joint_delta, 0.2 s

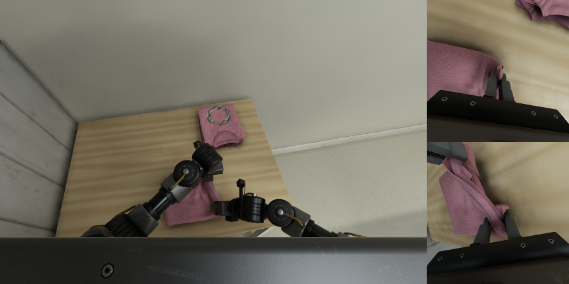R joints 4 21 -55 98 -24 -45 78, 323 -16 26, 25 50 -83, 17 -87 -47, 29. L joints 13 -1 -42 87 -5 -92 58, 436 27 69, 15 4 -99, 18 -98 -1, 7. Torso joints 946. Base. Head 0 58. Camera 119 0 827, 53 0 -85, 0 -100 0

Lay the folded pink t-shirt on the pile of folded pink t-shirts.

R500497498494505502495498 L500500500500500500500498 B500500500
